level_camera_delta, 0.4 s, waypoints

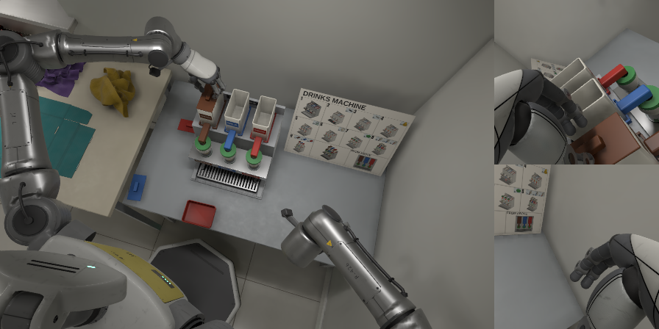R 217 929 115, 0 100 0, 93 0 36, 66, tips 12 9 134, 26 92 136, 7 92 135, -11 43 71. L -126 876 556, 4 100 2, -95 3 30, 30, tips 15 -27 134, 26 -74 136, 7 -73 135, -11 -43 71. Base. Camera 1271, 0 94 33, 100 0 0

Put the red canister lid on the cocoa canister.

R501500500499499500501t500499500i500500500m500500500r500500499 L465481517498480500501t500501500i500500500m500500500r500500500 B500500500
